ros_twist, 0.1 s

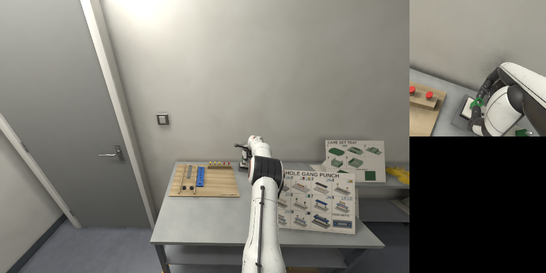R 791 -405 75, 5 7 -100, 87 -50 1, 6, tips 24 46 154, 25 84 157, 9 63 92, -14 60 82, -31 58 74. Base. Camera 30 129 756, 85 -24 -46, -27 -96 0

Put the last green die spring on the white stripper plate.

twist: {linear: {x: 0.002, y: -0.005, z: -0.038}, angular: {x: 0.00, y: 0.00, z: 0.00}}
gripper: {position: 0.000}
thumb: {thumb_x: 0.000, thumb_y: 0.000, thumb_z: 0.000}
index: {index_x: 0.000, index_y: 0.000, index_z: 0.000}
middle: {middle_x: 0.000, middle_y: 0.000, middle_z: 0.000}
ring: {ring_x: 0.000, ring_y: 0.000, ring_z: 0.000}
little: {little_x: 0.000, little_y: 0.000, little_z: 0.000}
cmd_vel: {linear: {x: 0.000, y: 0.000}, angular: {z: 0.00}}
